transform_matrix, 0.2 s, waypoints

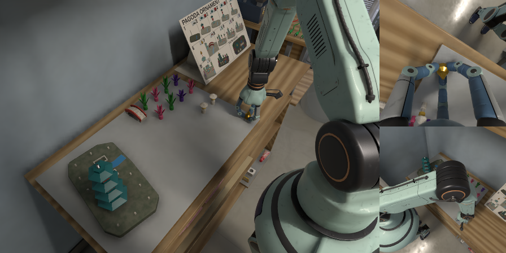R 322 -322 784, 1 0 -100, 1 100 0, 18, tips 0 -17 146, 15 9 146, -15 9 146. Base. Camera 73 374 1516, 40 -52 -75, -79 -61 0
matrix: -1.000 0.010 0.005 0.322 0.010 1.000 -0.001 -0.322 -0.005 -0.001 -1.000 0.784; gripper: 0.018; thumb: 0.000 -0.017 0.146; index: 0.015 0.009 0.146; middle: -0.015 0.009 0.146
base: 0.000 0.000 0.000

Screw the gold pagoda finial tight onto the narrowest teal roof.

matrix: -1.000 -0.025 0.005 0.323 -0.025 1.000 -0.001 -0.317 -0.005 -0.001 -1.000 0.812; gripper: 0.004; thumb: 0.000 -0.005 0.140; index: 0.000 0.000 0.138; middle: 0.000 0.000 0.137
